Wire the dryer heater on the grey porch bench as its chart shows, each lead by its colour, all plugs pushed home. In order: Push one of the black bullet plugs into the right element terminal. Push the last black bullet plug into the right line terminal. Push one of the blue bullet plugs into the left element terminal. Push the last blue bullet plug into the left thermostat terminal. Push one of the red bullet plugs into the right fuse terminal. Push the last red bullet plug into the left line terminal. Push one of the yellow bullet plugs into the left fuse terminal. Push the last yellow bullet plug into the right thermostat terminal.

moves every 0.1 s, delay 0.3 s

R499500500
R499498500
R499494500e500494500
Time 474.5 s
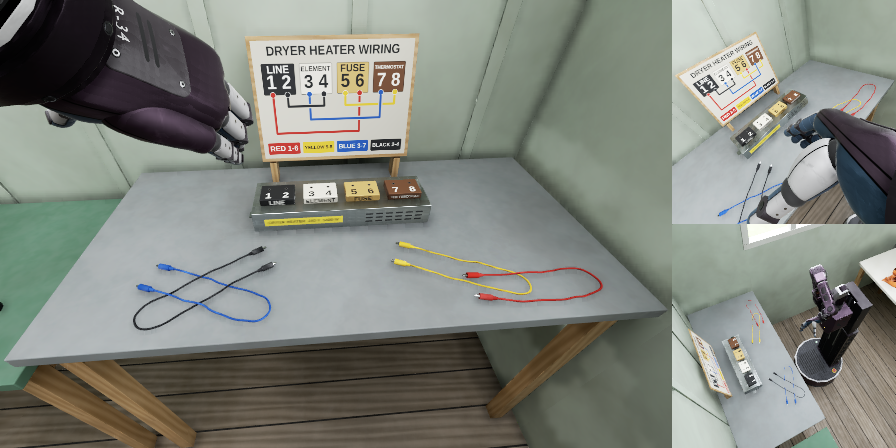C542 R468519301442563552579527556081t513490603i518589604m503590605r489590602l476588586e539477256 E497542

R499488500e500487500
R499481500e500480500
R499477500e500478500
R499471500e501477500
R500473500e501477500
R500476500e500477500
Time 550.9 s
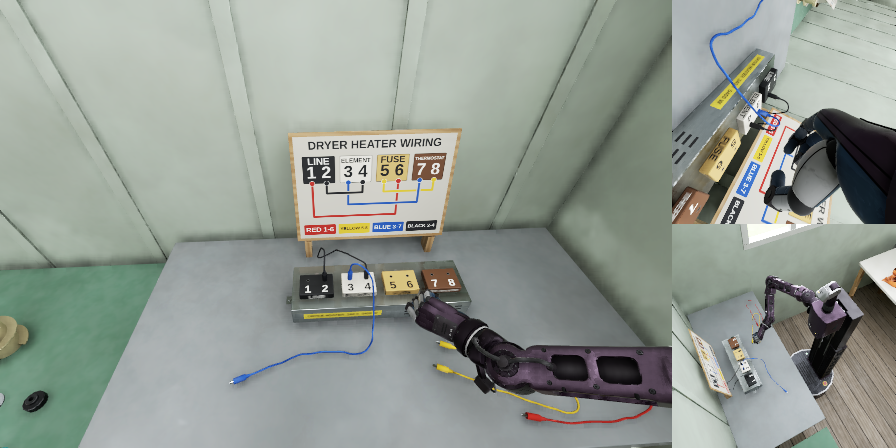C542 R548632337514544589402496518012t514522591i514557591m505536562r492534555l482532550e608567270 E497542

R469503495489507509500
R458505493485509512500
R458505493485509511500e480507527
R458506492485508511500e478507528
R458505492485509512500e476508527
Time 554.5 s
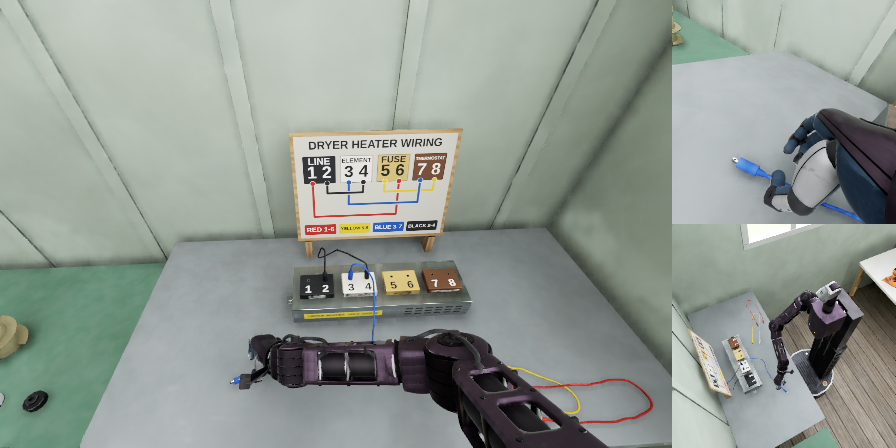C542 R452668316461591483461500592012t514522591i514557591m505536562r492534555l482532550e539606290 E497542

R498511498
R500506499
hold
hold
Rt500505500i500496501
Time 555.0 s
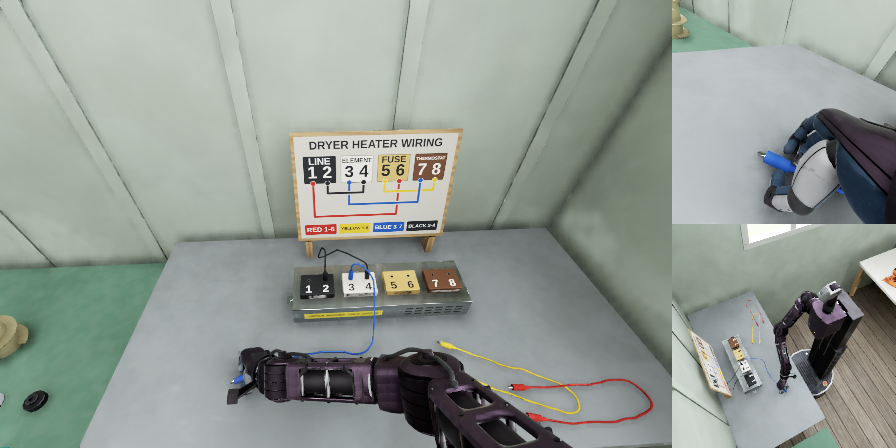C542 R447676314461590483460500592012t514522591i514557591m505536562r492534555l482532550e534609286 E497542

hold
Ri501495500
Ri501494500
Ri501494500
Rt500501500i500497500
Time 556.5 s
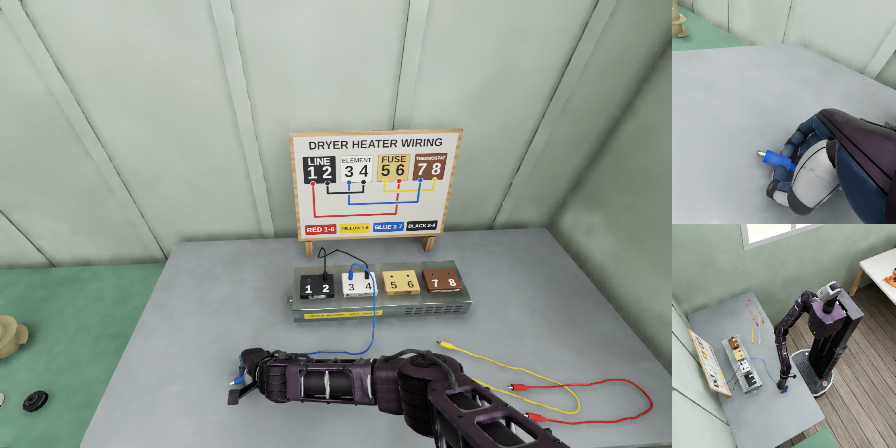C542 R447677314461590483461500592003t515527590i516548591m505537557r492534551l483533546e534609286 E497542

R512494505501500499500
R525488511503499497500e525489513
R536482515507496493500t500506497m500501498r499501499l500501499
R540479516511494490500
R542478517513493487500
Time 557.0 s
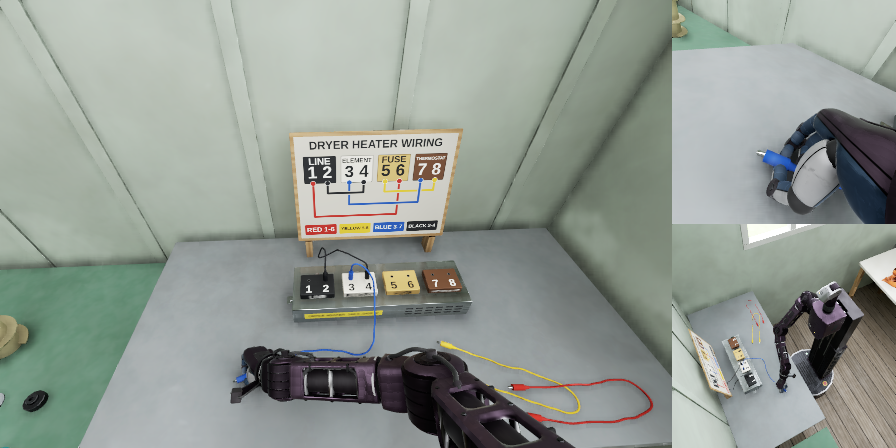C542 R452674316462591485460499592002t515528590i516548592m506537555r492534549l482534544e539608288 E497542

R542478517513493487500
R542479517513493486500r500501499e531474514
R542479516513493486500e530474512
R542479517514493486500e529474509
R543480517514493487500e529476506
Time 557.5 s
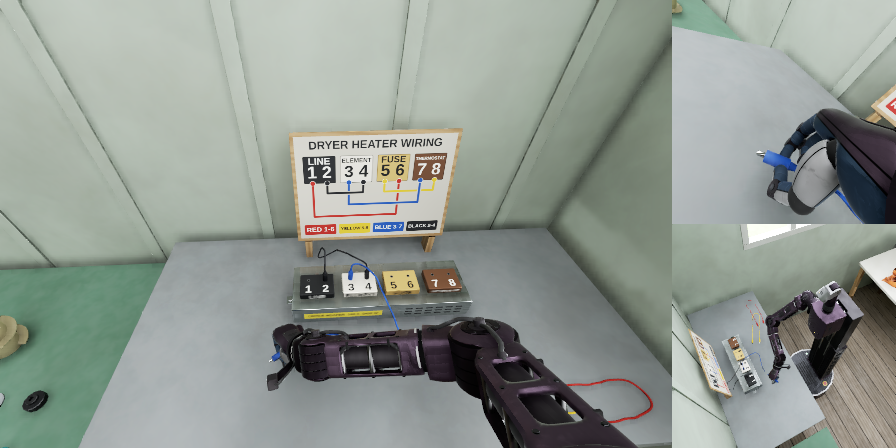C542 R473664325482598501449489586003t514528590i516548592m506538553r491535548l482535543e555598295 E497542

R543481517514493487500
R543482517513493486500
R543483518513493486500
R543484518513493486500
R544486518514493487500e527480494
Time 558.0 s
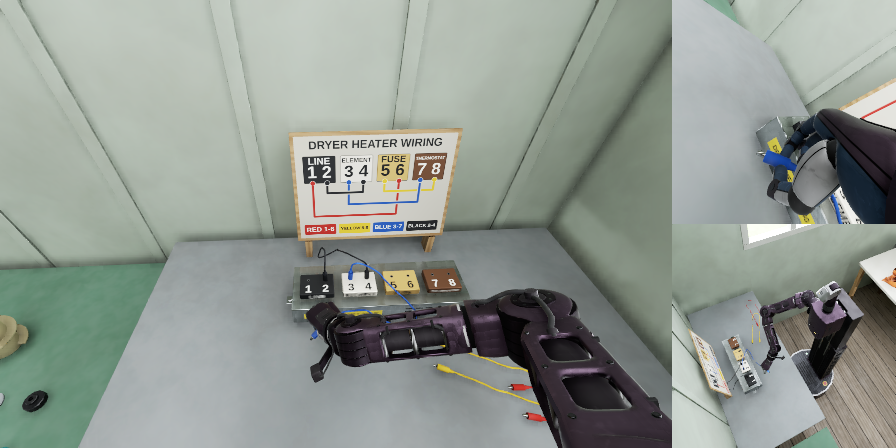C542 R495654335503597524437483575003t514528590i516548592m506538553r491535547l482535543e569586298 E497542

R544487518514493487500
R544488518514493487500
R544489518513493486500
R545489519513493486500
R545489519514493486500e522487487
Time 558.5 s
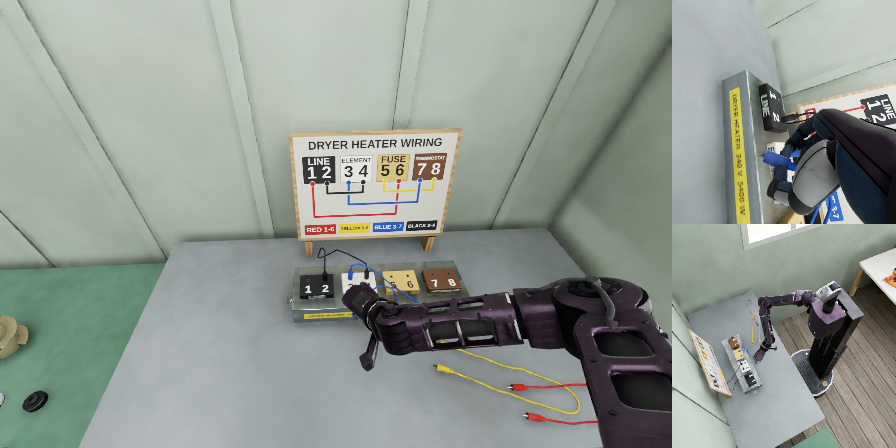C542 R517647345519586547424482563003t514528590i516548592m506538553r491535547l482535543e582577295 E497542

R546489519514493487500e521488486
R545489519514493487500
R546491520514493487500
R545492521514493487500
R544497523514493487500
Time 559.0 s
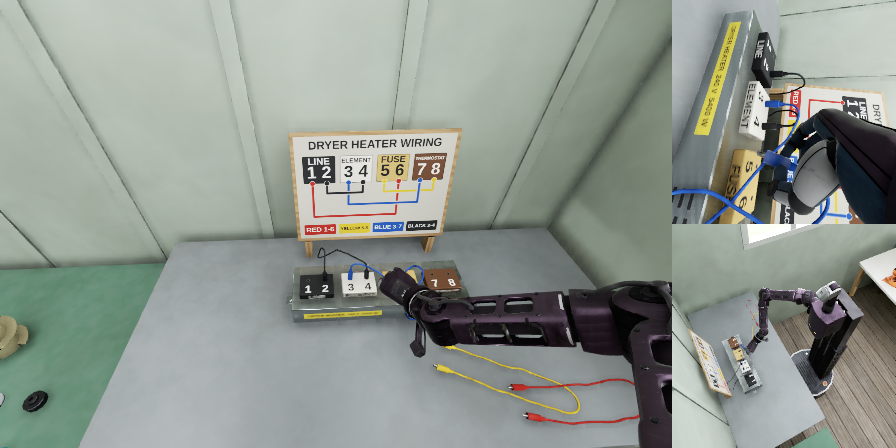C542 R540642356529567568414487549003t514528590i516548592m506538553r491535547l482535543e593572288 E497542

R541501525513494487500e503509493
R531510525509496491500e494513501
R519515525505497495500
R510518521502499498500
R505516516
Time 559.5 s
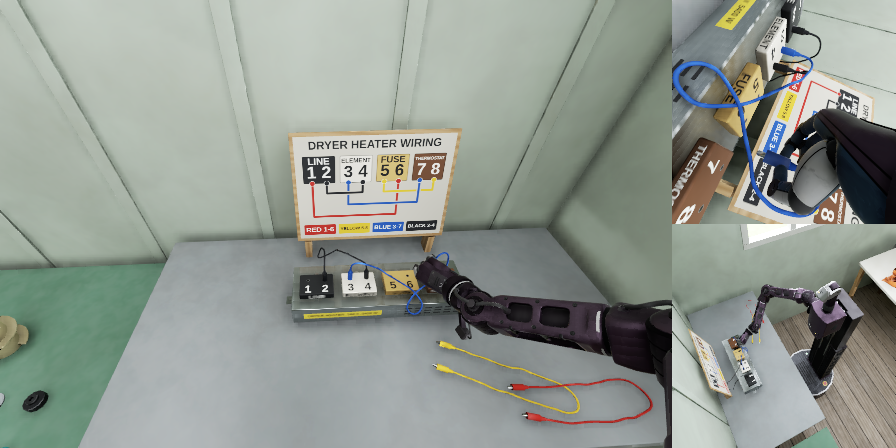C542 R561641369532544584407496538003t514528590i516548592m506538553r491535547l482535543e596575283 E497542

R502509508
Rt501507497i501492496r500501499
hold
hold
hold
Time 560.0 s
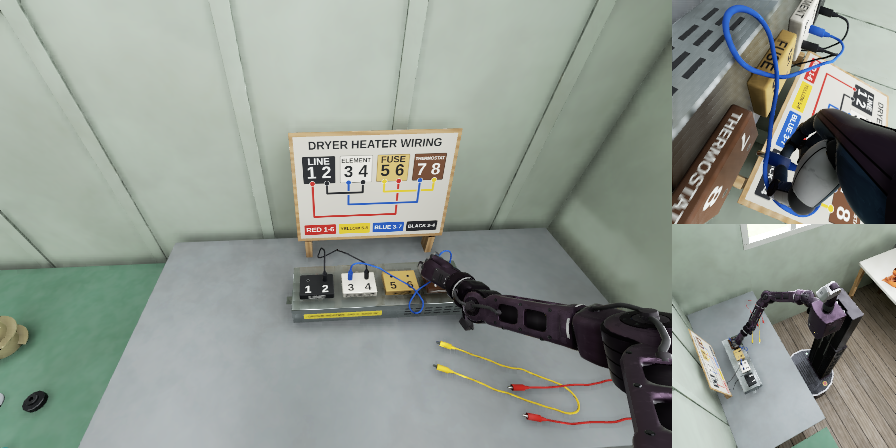C542 R564647376532542585407497537003t514528590i515548592m506538553r491536547l482535543e590581286 E497542

hold
R498499500
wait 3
R499501499500499501500
R498504499
R498505499
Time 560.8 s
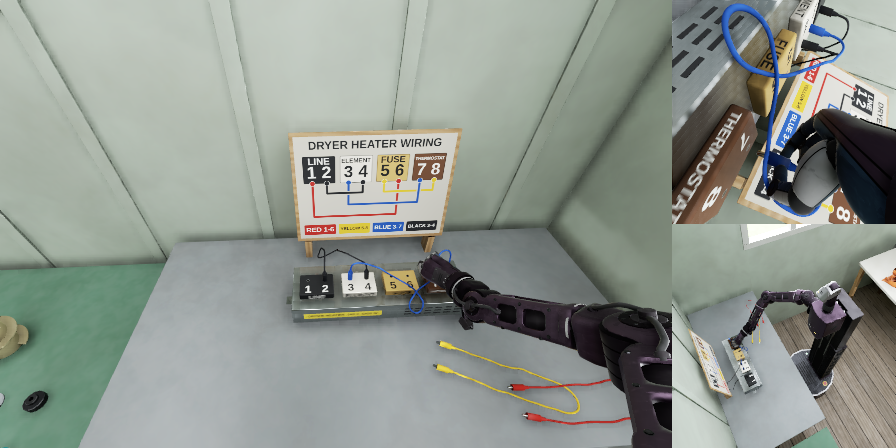C542 R564647376532542585407497537003t514528590i515548592m506538553r491536547l482535543e590581286 E497542

R499504499500500501500
R500504499
R499504499
hold
hold
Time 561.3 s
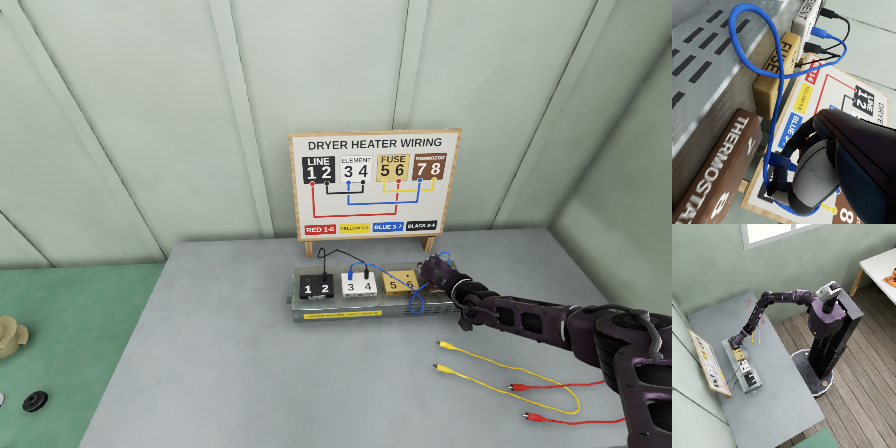C542 R564649376531543585407495536003t514528590i515548592m506538553r491536547l482535543e589583286 E497542

R499500499
hold
hold
R499501499500500501500t501511495i502489494r500500501
R499503499501500501500t502515492i503486491
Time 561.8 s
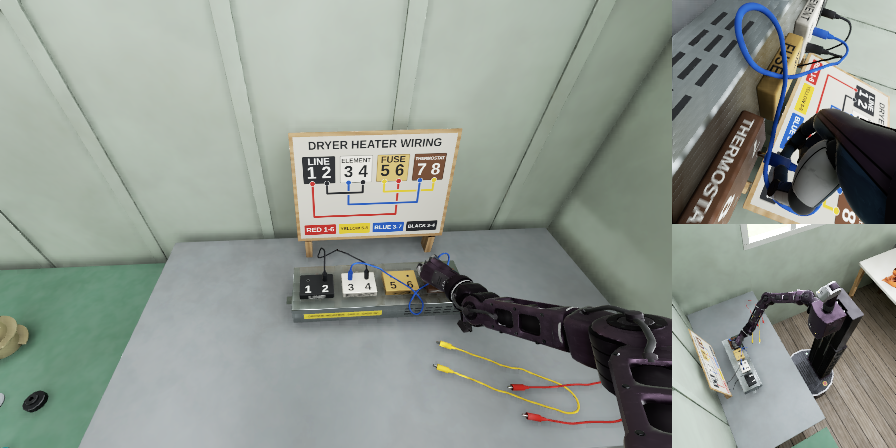C542 R564650376531543585407495536002t514528590i515548592m506538553r491536547l482535543e589583287 E497542

R500504499501500502500i503485491
R501505498
R501504498500500501500r500500499
hold
hold
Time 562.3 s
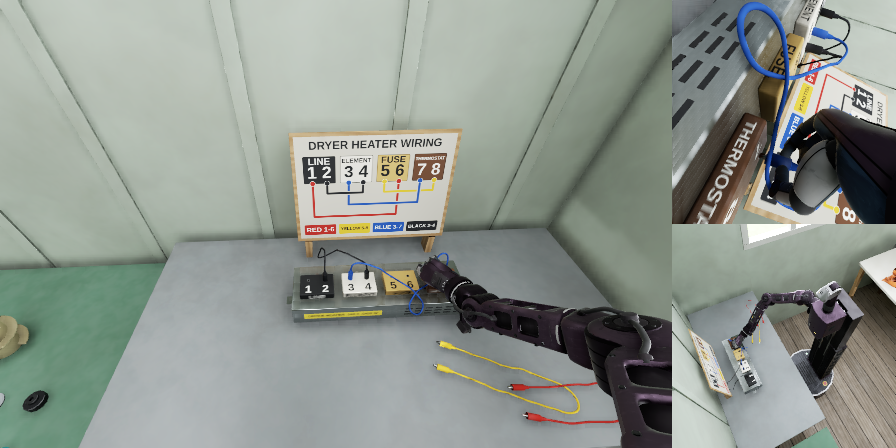C542 R564651376529543585407493536002t513528590i515547591m506538553r492536548l482535543e588584287 E497542

R500505499500500501500t504516491i504484489
R500506499500500502500t504518490i504483488
R501508498501500502500
R501510498500500502500
R501511498500499502500
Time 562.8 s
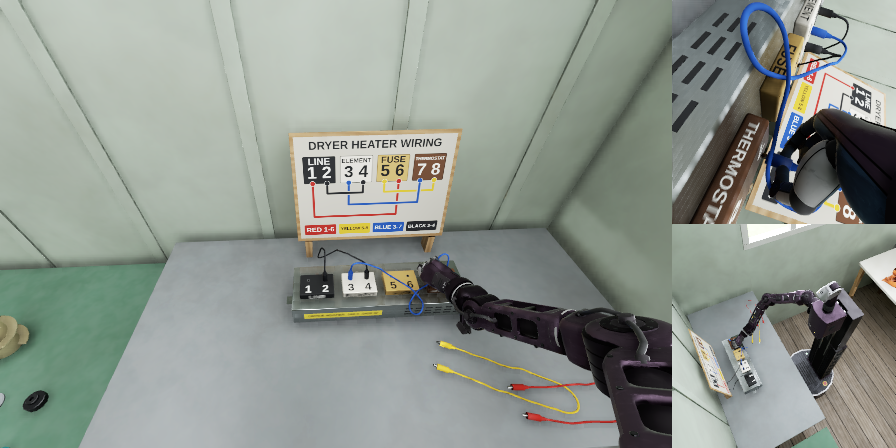C542 R564651376529543586407490536002t512528590i515547591m506538553r492536547l482535543e587585287 E497542

R501511499500499502500
R501510499500500501500
hold
hold
R500504499498500497500
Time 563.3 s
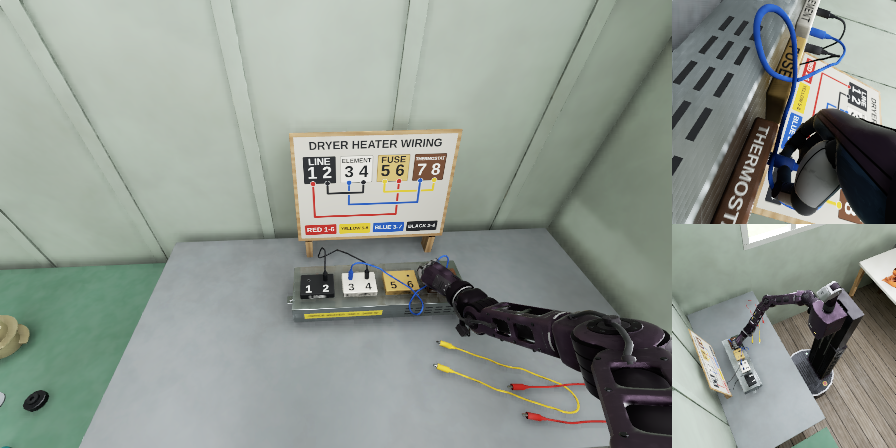C542 R564653376526542587407486535001t511529589i515548591m506538553r492536547l482535543e586587288 E497542

R500501499497500495500
R499500499497500495500i504482488
R499499499498500496500
R499499499t504512494i502488493m500500502r500499501l500500501
Rt503502500i500500498m500499506r500499503l500499502
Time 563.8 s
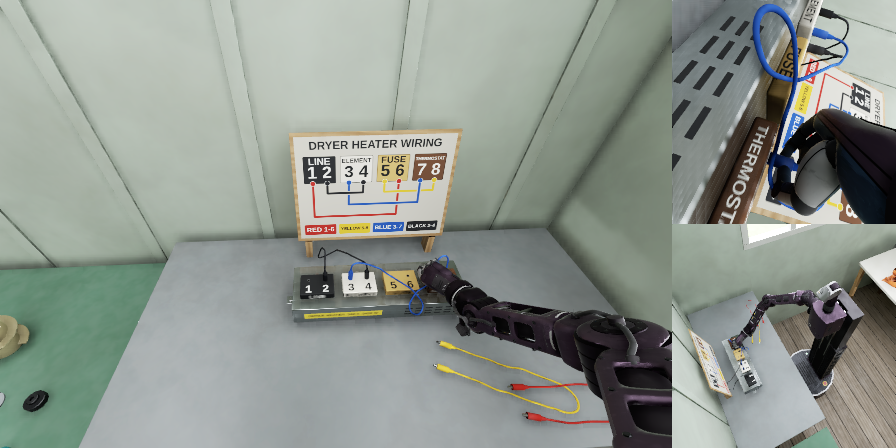C542 R564653376529543585407491536001t512529590i515547591m506538553r492536547l482535543e587586287 E497542

Rt502494501i499508500r500498507l501498506
Rt501493501i498509500m500500505r500499504l500499504
Rt501493500i498509500m500500505
Rt500497500i499503500r500500502l500500501
Rl501499502
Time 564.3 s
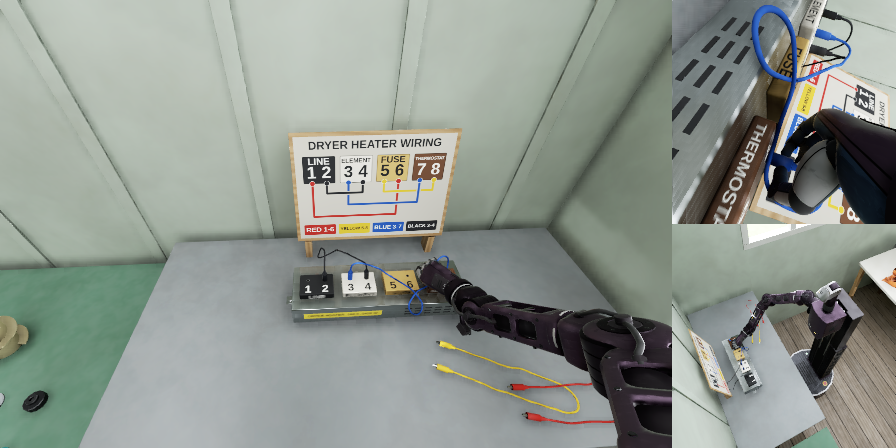C542 R564653376529544585407493536009t514524591i515554591m506537559r492534553l482533548e587585287 E497542

Rt500501500
Rr500500502l500500501
Rr500500501
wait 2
R497490494
R495480487
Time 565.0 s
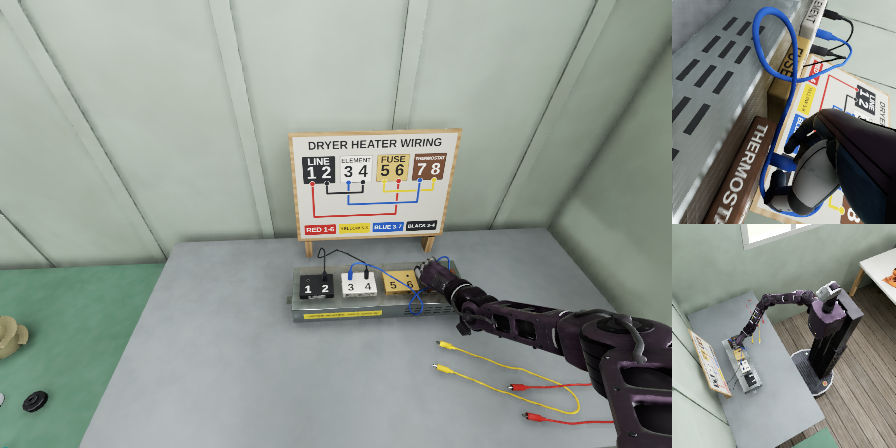C542 R564653376529544585407493536012t514522590i514557591m506536563r492534555l482533550e587585287 E497542

R493469482498502503500
R492465479496504506500
R493463479493507510500e524470488
R496468479491509513500e521470488
R504477477489510515500e519475486
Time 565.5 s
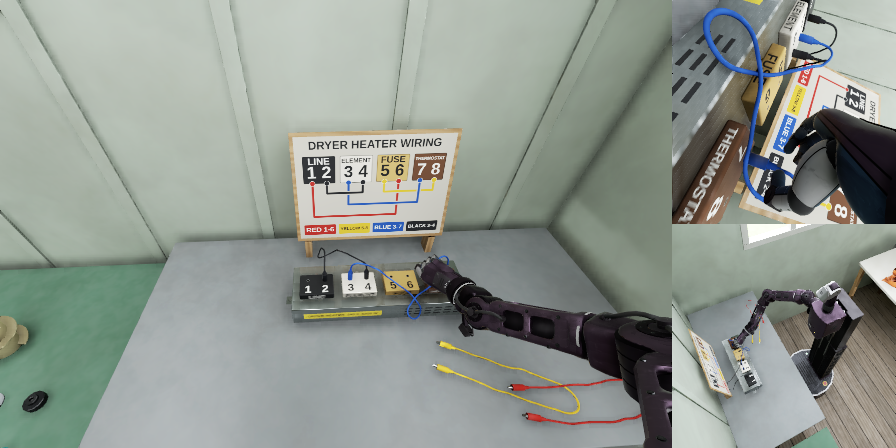C542 R562643370530547583408490539012t514522590i514557591m506536563r492534555l482533550e596579282 E497542

R512486474489510515500
R519494472489510515500
R522500473489510515500
R523505474489510515500
R523507475489510515500
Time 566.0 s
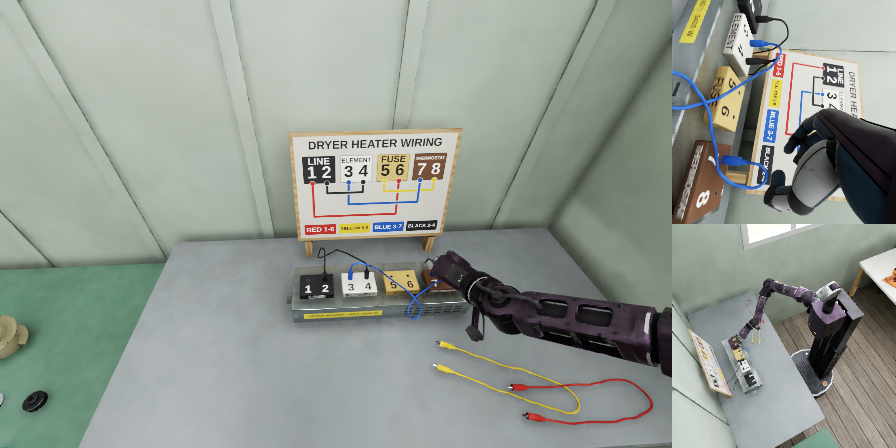C542 R565633358529567568420478555012t514522590i514557591m506536563r492534555l482533550e605567274 E497542

R523508476489510515500
R524508476489510515500
R524509476489510515500
R524508476489510515500
R524508476489510515500
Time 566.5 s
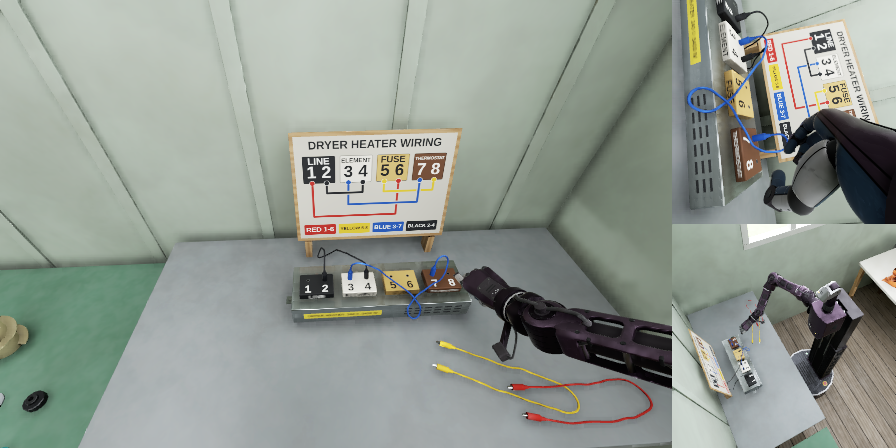C542 R577637345519585549437472573012t514522590i514557591m506536563r492534555l482533550e611565263 E497542

R524508476489510515500
R521508479490509513500
R518508482491508512500
R514507485493506510500
R510506489494505508500
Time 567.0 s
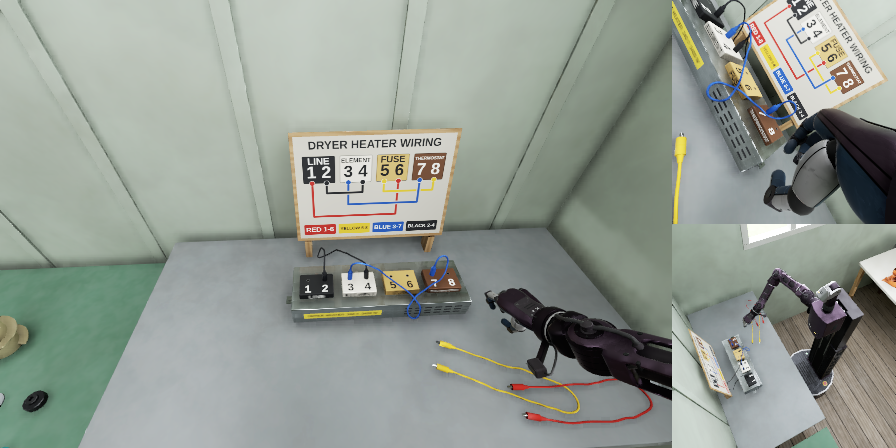C542 R589642333503595530458474587012t514522590i514557591m506536563r492534555l482533550e615562253 E497542

R508504492496504506500e501510487
R507504494497503505500e500512487
R507505492497503504500e500511487
R507504493497503504500e499510489
R505503494497503504500e499509491
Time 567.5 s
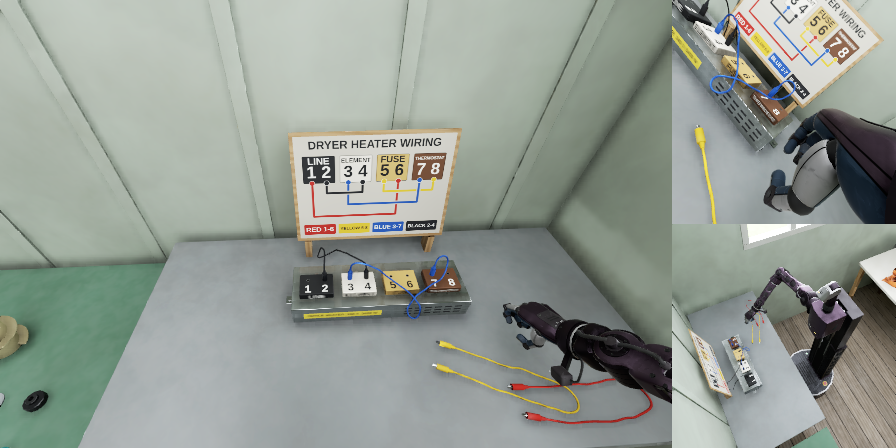C542 R594645327493597521468477592012t514522590i514557591m506536563r492534555l482533550e616565247 E497542

R507505493496504505500
R512511488493507509500
R517517483491509513500
R520522481490510515500
R519525482489510515500
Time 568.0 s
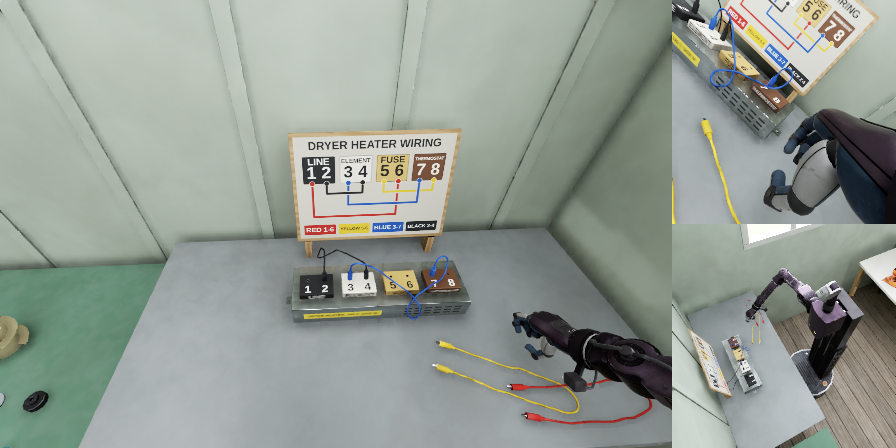C542 R599649323485598515477482596012t514522590i514557591m506536563r492534555l482533550e615570242 E497542

R518526484489510514500
R515526485490509513500
R513524487493507509500
R509519489496504505500
R504510494
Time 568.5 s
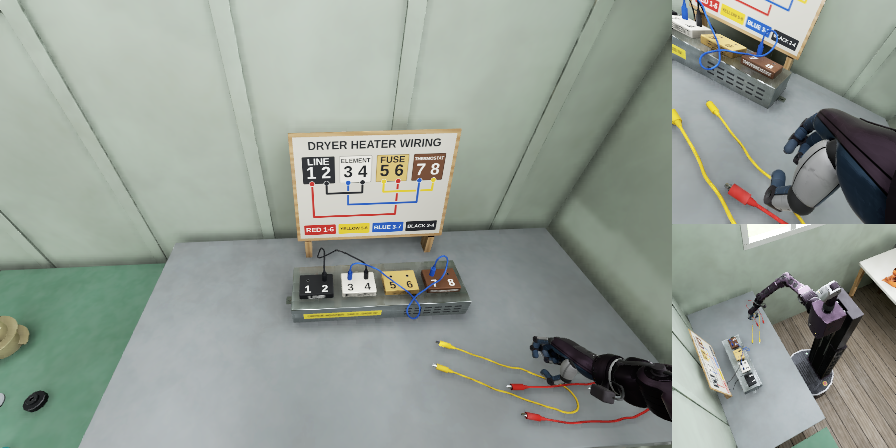C542 R607660314462593502496496600012t514522590i514557591m506536563r492534555l482533550e612581240 E497542

R501503498499500500500
hold
hold
hold
hold
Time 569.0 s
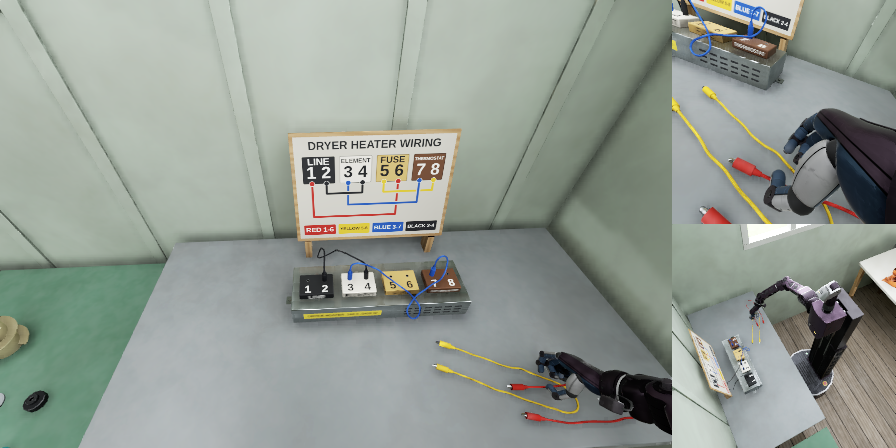C542 R610666311458591500499500600012t514522590i514557591m506536563r492534555l482533550e610586241 E497542

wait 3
R490508500
R480517500
R476522500
R480520501
R488517501
R494514500
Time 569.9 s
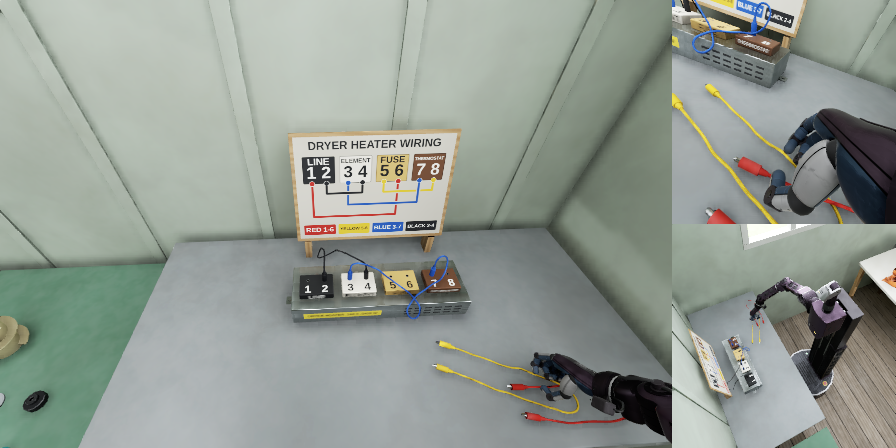C542 R605670311458591500499500600012t514522590i514557591m506536563r492534555l482533550e608589241 E497542

R498508500
R499503500500500500500
hold
Rt500504500i500495500
hold
